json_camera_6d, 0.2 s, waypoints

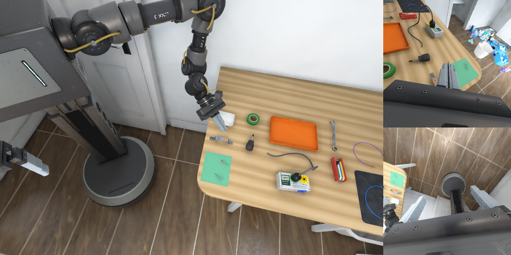R -354 105 402, 0 49 87, -92 34 -19, 110. L 131 2 856, 54 83 14, -77 56 -31, 1. Camera 893, 0 -49 -87
{"right": {"position": [-0.354, 0.105, 0.402], "rotation": [0.395, 0.802, -0.449, -0.919, 0.343, -0.195], "gripper": 0.110}, "left": {"position": [0.131, 0.002, 0.856], "rotation": [0.335, -0.065, -0.940, -0.769, 0.557, -0.313], "gripper": 0.001}}

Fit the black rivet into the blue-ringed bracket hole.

{"right": {"position": [-0.354, 0.105, 0.402], "rotation": [0.395, 0.801, -0.449, -0.919, 0.343, -0.195], "gripper": 0.110}, "left": {"position": [0.131, 0.001, 0.866], "rotation": [0.295, -0.189, -0.937, -0.698, 0.626, -0.347], "gripper": 0.000}}
